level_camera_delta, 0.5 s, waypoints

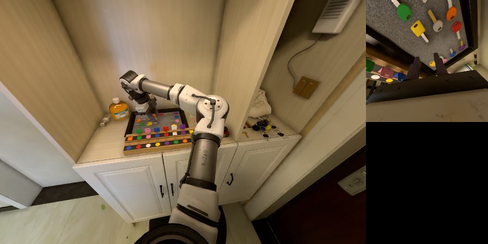R -147 386 537, 31 94 15, 24 -23 94, 34. Base. Head -12 38. Camera 457, 0 61 79, 100 0 0

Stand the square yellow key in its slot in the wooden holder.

R453524519472458461500 E500500
